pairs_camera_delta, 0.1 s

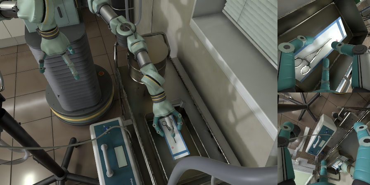R -290 -105 818, 0 59 81, 96 -24 17, 142, tips 0 -82 147, 71 41 147, -71 41 147. L 139 167 902, 35 91 23, 7 22 -97, 56, tips 0 29 144, 38 -13 146, -37 -13 146. Camera 1612, 0 -59 -80

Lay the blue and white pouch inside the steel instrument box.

R: position x=+0 y=+0 z=+0 rotation rx=+0.0 ry=+0.0 rz=-0.1 | L: position x=+0 y=+2 z=+4 grip=-15 thumb thumb_x=+0 thumb_y=+0 thumb_z=+0 index index_x=-19 index_y=+3 index_z=-5 middle middle_x=+20 middle_y=+3 middle_z=-5
